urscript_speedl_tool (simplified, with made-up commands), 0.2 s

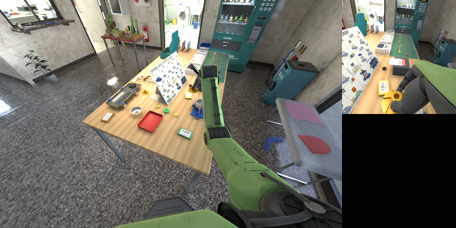R 151 425 619, -35 90 27, 60 0 80, 9, tips 15 30 124, 15 62 125, 7 45 63, -10 43 56. Base. Head -8 48. Camera 653, 0 74 67, 100 0 0

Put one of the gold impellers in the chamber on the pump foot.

speedl(in_tool([-0.086, 0.155, -0.126, -0.19, 0.01, 0.38]), a=5)
rq_move(255)
set_thumb([0.000, 0.000, 0.000])
set_index([0.000, 0.000, 0.000])
set_middle([0.000, 0.000, 0.000])
set_ring([0.000, 0.000, 0.000])
set_base([0.000, 0.000, 0.00])
set_head([0.00, 0.00])
